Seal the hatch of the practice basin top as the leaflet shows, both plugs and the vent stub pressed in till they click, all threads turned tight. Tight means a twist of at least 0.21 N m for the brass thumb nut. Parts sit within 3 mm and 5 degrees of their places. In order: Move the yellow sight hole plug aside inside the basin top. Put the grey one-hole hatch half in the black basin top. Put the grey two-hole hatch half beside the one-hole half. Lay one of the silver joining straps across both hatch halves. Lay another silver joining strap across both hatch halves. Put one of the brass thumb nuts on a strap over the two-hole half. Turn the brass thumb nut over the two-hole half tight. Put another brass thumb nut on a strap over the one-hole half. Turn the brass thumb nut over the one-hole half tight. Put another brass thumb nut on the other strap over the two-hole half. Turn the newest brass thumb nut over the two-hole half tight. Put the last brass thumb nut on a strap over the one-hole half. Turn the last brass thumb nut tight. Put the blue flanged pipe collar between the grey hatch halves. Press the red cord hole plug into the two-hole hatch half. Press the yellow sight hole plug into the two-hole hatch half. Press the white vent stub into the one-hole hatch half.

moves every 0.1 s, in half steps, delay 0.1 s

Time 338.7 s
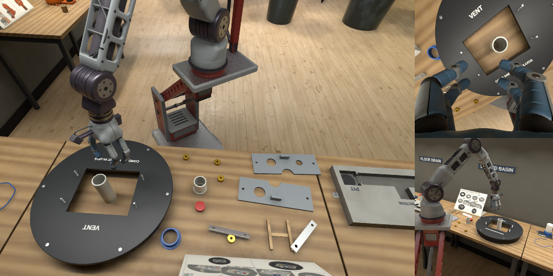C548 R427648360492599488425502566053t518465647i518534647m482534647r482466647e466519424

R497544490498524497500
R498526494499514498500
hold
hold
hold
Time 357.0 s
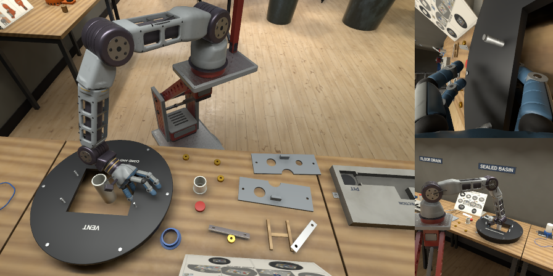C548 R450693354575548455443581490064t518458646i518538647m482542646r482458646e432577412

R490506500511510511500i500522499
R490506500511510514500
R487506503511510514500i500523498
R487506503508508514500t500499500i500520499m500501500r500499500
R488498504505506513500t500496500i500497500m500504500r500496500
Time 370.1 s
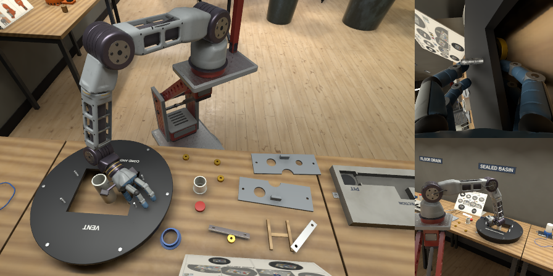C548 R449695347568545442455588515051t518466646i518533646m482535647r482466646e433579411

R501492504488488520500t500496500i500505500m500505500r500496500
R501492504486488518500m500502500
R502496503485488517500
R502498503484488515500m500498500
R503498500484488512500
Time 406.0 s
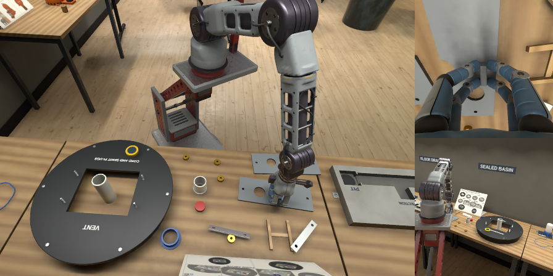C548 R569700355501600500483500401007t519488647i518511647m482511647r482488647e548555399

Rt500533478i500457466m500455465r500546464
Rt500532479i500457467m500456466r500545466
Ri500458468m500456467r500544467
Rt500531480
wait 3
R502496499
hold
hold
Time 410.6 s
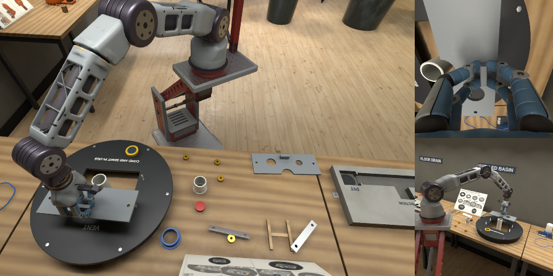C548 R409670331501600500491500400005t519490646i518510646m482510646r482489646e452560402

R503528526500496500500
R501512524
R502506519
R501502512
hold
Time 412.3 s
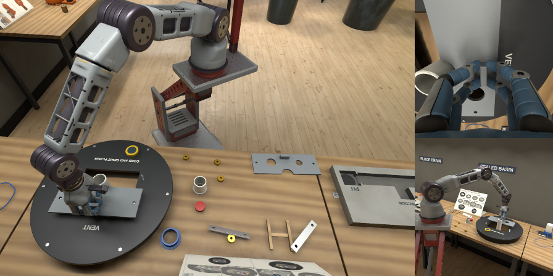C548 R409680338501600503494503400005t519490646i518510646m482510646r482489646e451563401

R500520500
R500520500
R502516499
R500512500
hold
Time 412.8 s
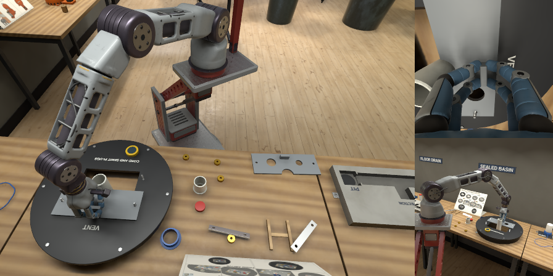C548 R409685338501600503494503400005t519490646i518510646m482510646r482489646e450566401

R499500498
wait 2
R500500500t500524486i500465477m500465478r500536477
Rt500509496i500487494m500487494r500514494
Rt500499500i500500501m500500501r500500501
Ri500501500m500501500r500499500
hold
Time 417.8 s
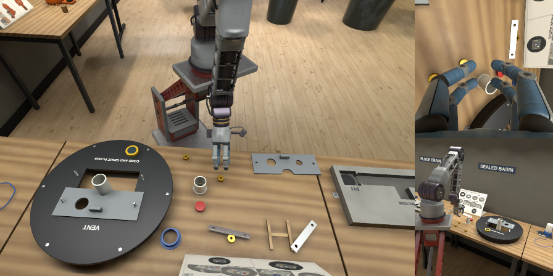C548 R523679380508586449481451415024t519480647i518520647m482520647r482480646e522530404

R614514545510486490500
R613514544503486488500
R614514545498486484500
R614514548494488482500
R613516547491488479500
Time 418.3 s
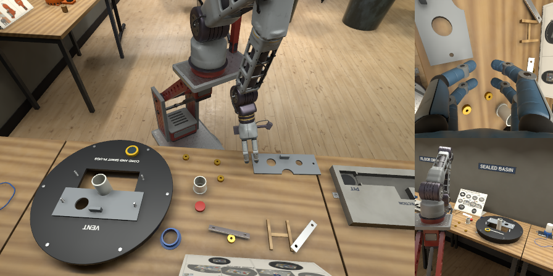C548 R553682391523586454486456411024t519480647i518520647m482520647r482480646e547535410

R613514547487486474500
R608512545493488475500
R604510543501490482500
R590506534506490488500
R569506527507492492500
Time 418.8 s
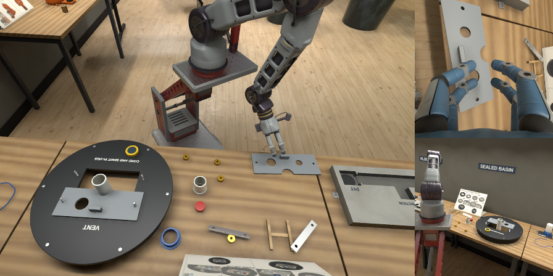C548 R581686402541578453486454412024t519480647i518520647m482520647r482480646e568543420

R542502515
R519502508
hold
hold
R500504497509500508500
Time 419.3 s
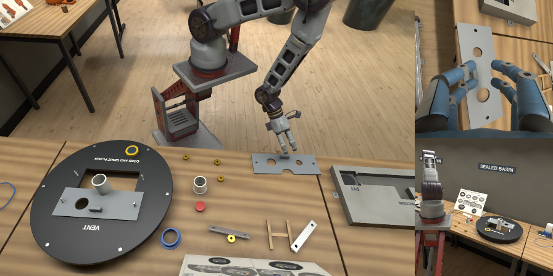C548 R589686405544578456487457411024t519480647i518520647m482520647r482480646e572543423

R502510496520500520500
R503514495530498532500
R503518495535498539500
R505520494540500542500
R505522494540500542500
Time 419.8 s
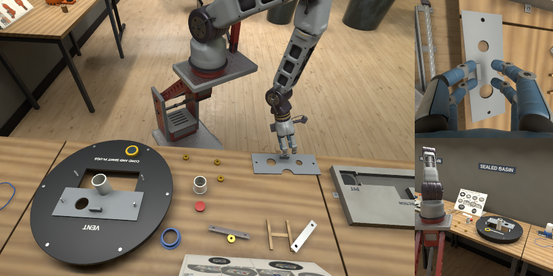C548 R589690404526593475496476403024t519480647i518520647m482520647r482480646e568536425

R502524493535500539500
R502528496527500532500
R502530499519500518500
R500532500509500508500
R500526500502500503500
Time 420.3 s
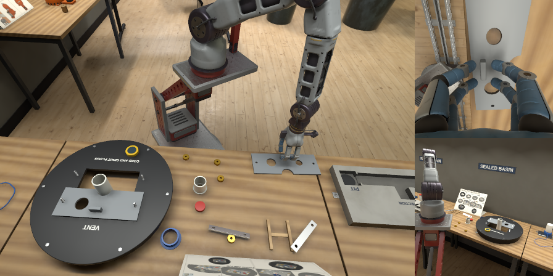C548 R589697404501600500499500400024t519480647i518520647m482520647r482480646e571543422

R501520502
hold
hold
hold
hold
Rt500503500i500496500m500496500r500503500
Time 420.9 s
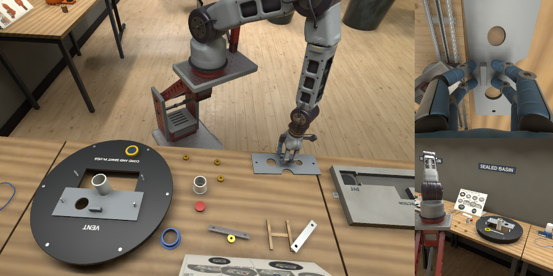C548 R589700404500600500499500400024t519480647i518520647m482520647r482480646e572545421

Rt500505500i500495500m500494500r500505500
Rt500505500i500495500
Rt500505500i500494500m500494500r500505500
Rt500505500i500494500m500494500r500505500
Rt500505500i500494500m500494500r500505500
Rt499500500i500494500m500494500r500502500
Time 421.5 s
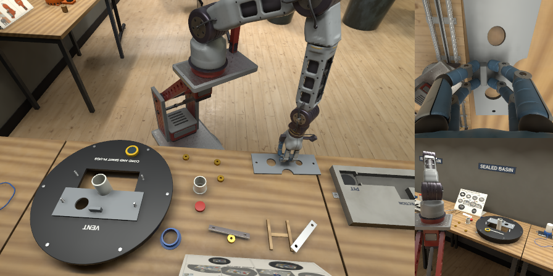C548 R589700404500600500499500400010t519487647i518513647m482513647r482486647e572545421

Rt500511495i500484492m500483492r500515493
Rt500523487i500468480m500467479r500532481
R500502500t500534478i500456466m500456465r500545466
Ri500458468
Rm500458467r500543468
Rt500531480
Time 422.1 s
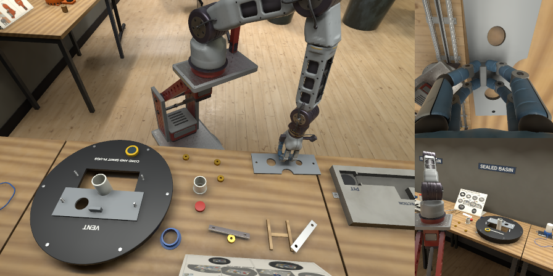C548 R589700404500600500499500400005t518489646i518510646m482509646r482488646e572546421

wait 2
R497492500
R492482499
R474472495500498500500
R452468494
R425462492500496500500
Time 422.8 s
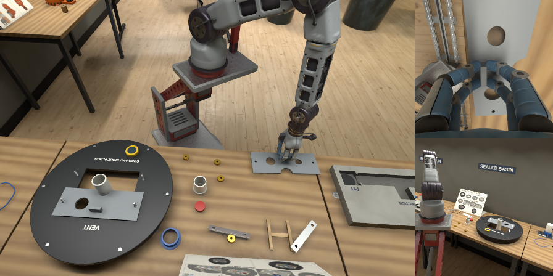C548 R586697404500600500500500400005t518489646i518510646m482510646r482489646e568541421

R405462488
R389464485500498500500
R381470484
R378474484
R376480485500502500500
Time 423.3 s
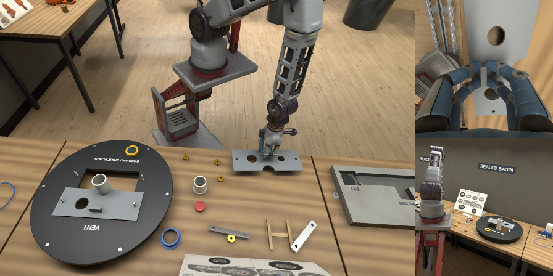C548 R559688401500600501501501400005t518489645i518510646m482510646r482489645e548531414

R375482486500504500500
R375482486500506500500
R375482486500508500500
R376484485500510500500
R375484483500510500500
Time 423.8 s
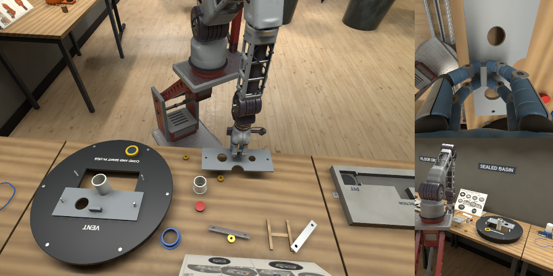C548 R528684398500600501497501400005t518489645i518510646m482510646r482489645e522526408

R375484483500508500500
R375484483500508500500
R375482483500510500500
R376480480500508500500
R376482480500508500500
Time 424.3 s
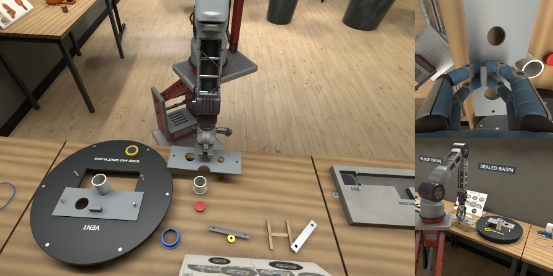C548 R496680394500600501488501401005t518489645i518510646m482510646r482489645e495523410

R374482482
R374482484498504501500
R374482482
R376484480
R374482482
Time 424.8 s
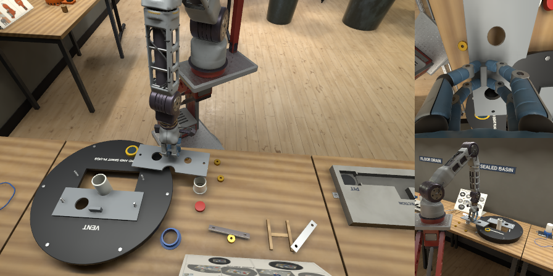C548 R464676391501600500485500401005t518489645i518510646m482510646r482489645e473522417

R375482483500498500500
R375484483500496500500
R377490482498494501500
R380494482500492503500
R386498480500492503500
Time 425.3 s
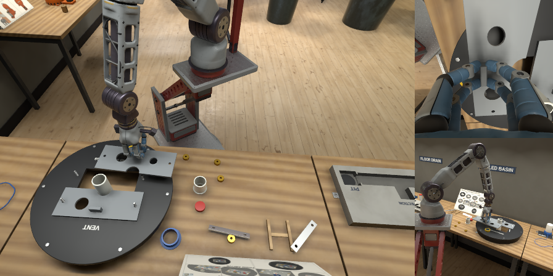C548 R432673387501600500488500401005t518489645i518510646m482510646r482489645e456526423

R404504478500492500500i500458467r500542470
R428506475498494501500
R458508472
R478508472
R493506475
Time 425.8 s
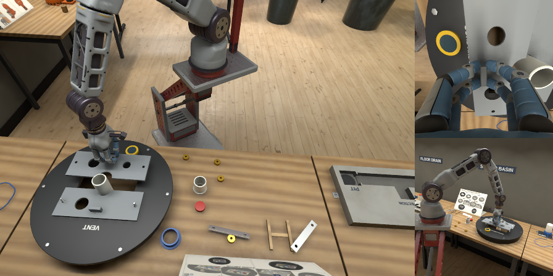C548 R413674382501600500493500400005t518489645i518510646m482510646r482489645e448534422

R498504481
R501502489
hold
R499498498
hold
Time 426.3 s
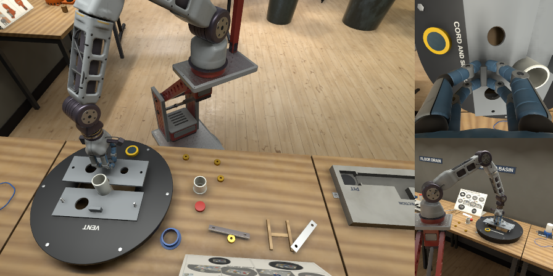C548 R412676378500600500493500400005t518489645i518510646m482510646r482489645e448535420

hold
R500500500497498500500
R500504500496498501500
R500508500494498499500
R500510500494500499500
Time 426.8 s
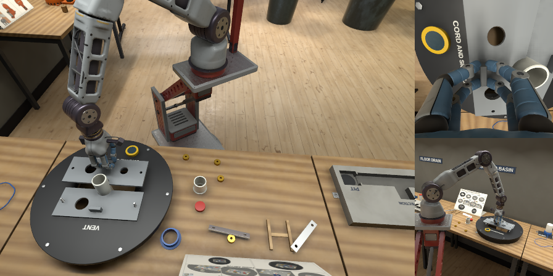C548 R412676378500600498494498400005t518489645i518510646m482510646r482489645e447536420

R499512498494500499500
R500514500
R501518502
R501520502
R500520500
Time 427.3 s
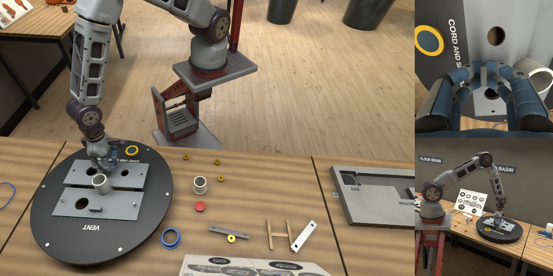C548 R412681378501600496494496400005t518489645i518510646m482510646r482489645e446538419

R500520500
R500518500t501530481i499457467m499457466r499542470
R500514500
R500506500
hold
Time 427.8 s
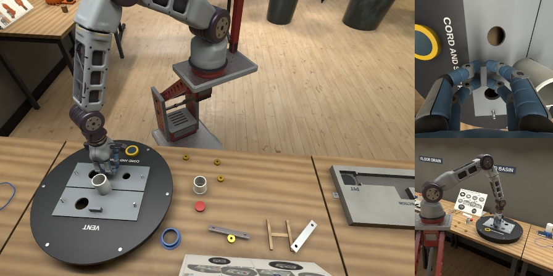C548 R412685378501600496494496400005t519489645i518510646m482509646r482489645e444541418

hold
R500500500t500524487i499465477m499465477r499534479
Rt500508496i500487494m500487494r500513495
Rt500499500i500500501m500500501r500500501
Ri500501500m500501500r500499500
hold
Rt500500499i500500499m500500499r500500499
Rt500498499i500502499m500502499r500498499
Rt500493500i500508499m500508499r500494500
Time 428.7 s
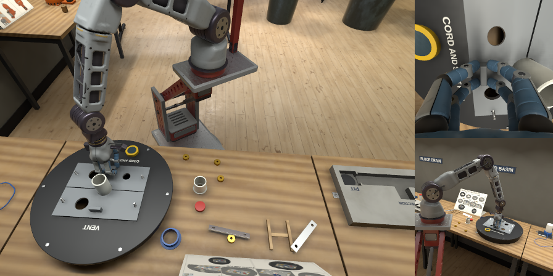C548 R412685378501600496494496400010t519486646i518513647m482512647r482486646e444541418

Rt500492500i500509499m500510499r500493500
Rt500495501i500506500m500507500r500495501
Rt500499501i500502501m500503501r500498501
hold
hold
Rm500499500
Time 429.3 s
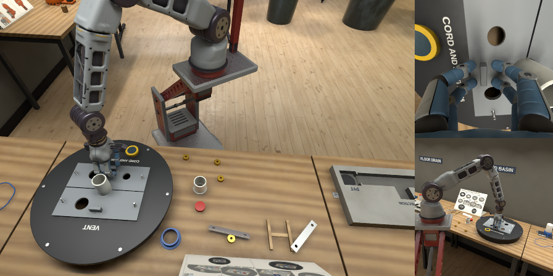C548 R412686378501600496494496400024t519480647i518520647m482520647r482480647e444541418

hold
R500498500
R500488500
R500474500498500501500
R509458498493500508500
R520450497487498513500t500498500i500502500m500501500r500499500
R543454490480496520500t500495500i500505500m500505500r500495500
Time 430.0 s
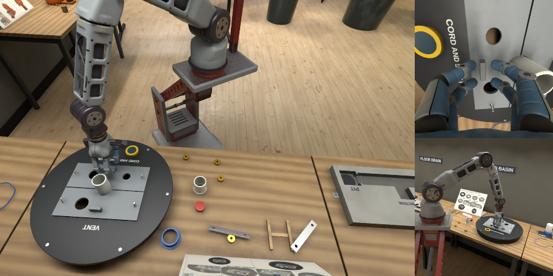C548 R414678377496600491495491401025t519480647i518520647m482520647r482480647e448534421

R562466485475494527500
R593482476466488524500
R613498470456482519500
R622510468452480517500
R627514467454478516500
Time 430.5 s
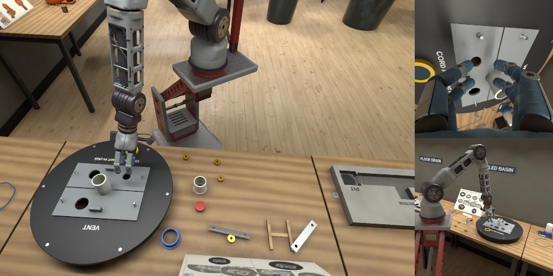C548 R436674370479589460510461408034t519475647i518525647m482525647r482475647e463526417

R625514468455478514500
R624514467459478512500
R621514466468478507500
R620514465475478504500
R621512464484478500500
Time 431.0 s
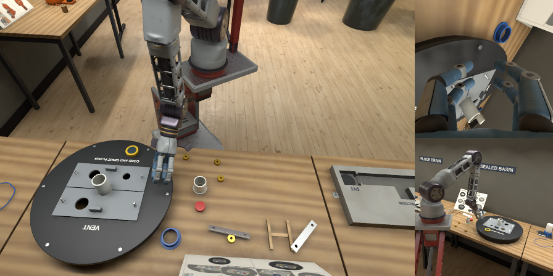C548 R467676360482570431531438428034t519475647i518525647m482525647r482475647e479537402

R621514464492478496500
R621512464498478494500
R620512462499478493500
R620510462501478494500
R620510462501478494500
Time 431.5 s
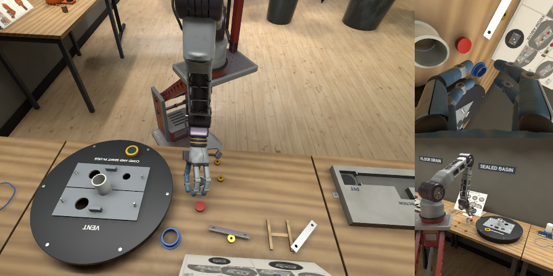C548 R499680349498568427541434437034t519475647i518525647m482525647r482475647e500542395

R620510462499480496500
R620512462499480496500
R621512464501482494500
R621510464501482494500
R620510462501484494500
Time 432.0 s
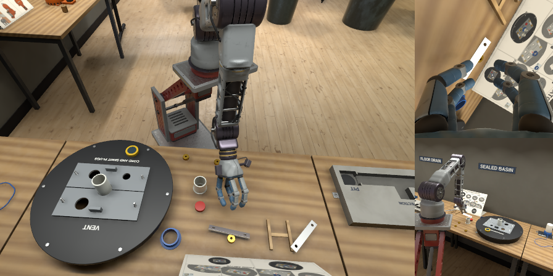C548 R530682339513568428548432445034t519475647i518525647m482525647r482475647e521545395

R620510462501484494500
R620510462502484496500
R621510464503486495500
R622512461503488495500
R620510462501488494500
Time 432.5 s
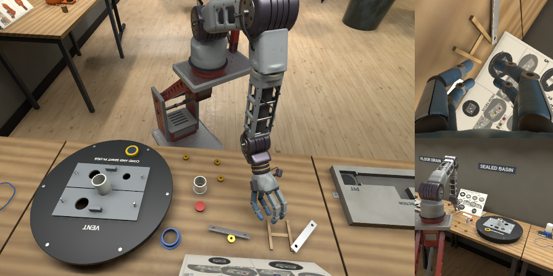C548 R561685329525569431552431449034t519475647i518525647m482525647r482475647e538551396

R614510464501488494500
R607512468502490496500
R586512474502494496500
R564512481500496497500
R535508490
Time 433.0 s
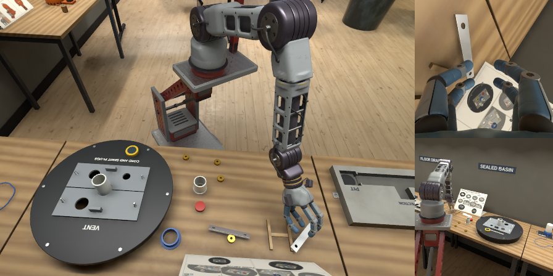C548 R586688321532568434553430452034t519475647i518525647m482525647r482475647e549559398

hold
hold
hold
R499504498512500506500
R500506497524500514500
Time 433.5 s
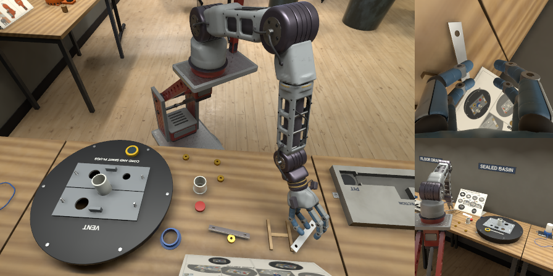C548 R588689320531570436554431451034t519475647i518525647m482525647r482475647e550559398

R502508496535500519500
R500510497539500520500
R502510499538498519500
R503508500528500516500
R500506497521502517500
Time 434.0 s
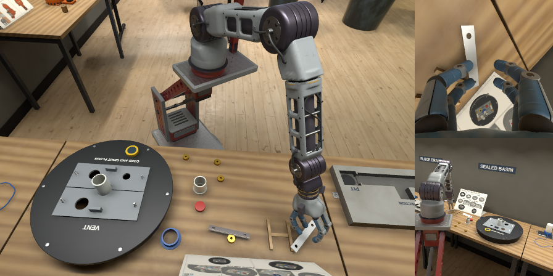C548 R588692321520590460562457435034t519475647i518525647m482525647r482475647e550560398

R499506498518504516500
R500506497518502516500
R500510497524502522500
R502514496537502527500
R503520495542502528500
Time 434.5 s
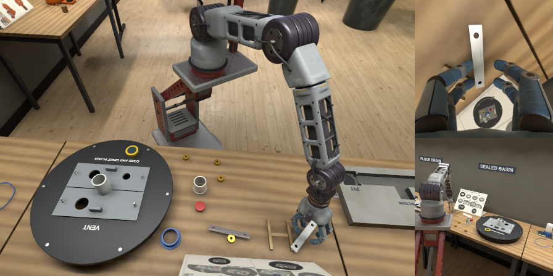C548 R587695320502598480566484427034t519475647i518525647m482525647r482475647e553570396

R502524496537500524500
R500530500526500517500
R501530502515500509500
R500528500505500503500
R500522500
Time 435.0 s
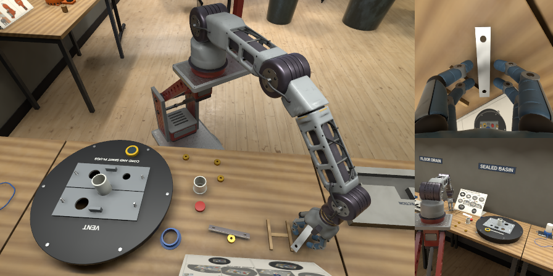C548 R587701321490599501567508426034t519475647i518525647m482525647r482475647e555593394

R500514500
hold
hold
R498506501501500502500
R498508504501500504500
Ri500502501
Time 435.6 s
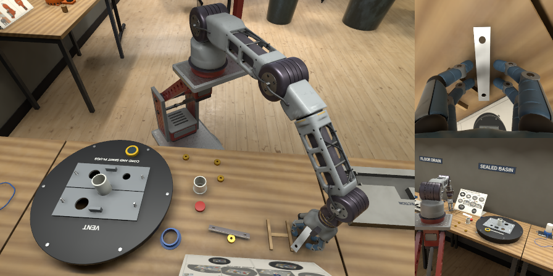C548 R587703321490599501567508426033t519475647i518524646m482525647r482475647e555595394

R498508504
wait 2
Rt500504500i500499501m500496500r500504500
Rt500505500i500497501m500494500r500506500
Rt500505500
Rt500505500i500497501m500494500r500506500
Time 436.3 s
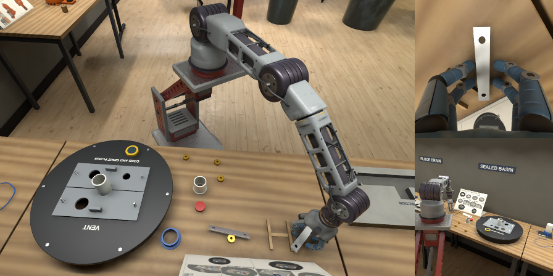C548 R587703321489599501566508426029t519479647i518524646m482521647r482478647e555595394

Rt500505500i500496501m500494500r500506500
Rt500505500m500494500r500506500
Rt500500499i500496500m500499499r500501499
Rt500499500i500495500r500500499
Ri500495500
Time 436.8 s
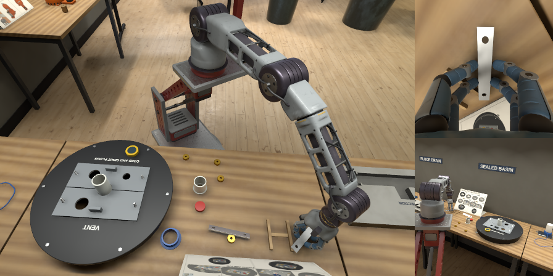C548 R587702320489599500566508426024t519483647i518523646m482519648r482482647e555595394

hold
Ri500496501
Rm500499500
Ri500495500
Ri500494500
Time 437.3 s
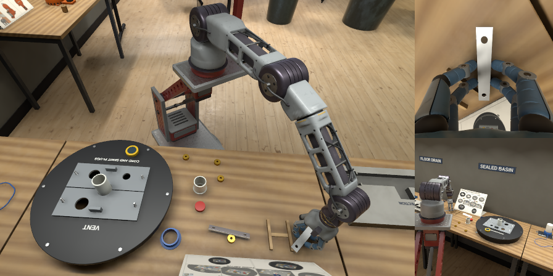C548 R587702320489599501566508426023t519482647i518520647m482519647r482481647e555595394

Rt500501500i500499500
Rt500505498i500494498m500493498r500507498
Rt500509497i500490497m500488496r500512496
Rt500509496i500487496m500487495r500513495
Rr500512496
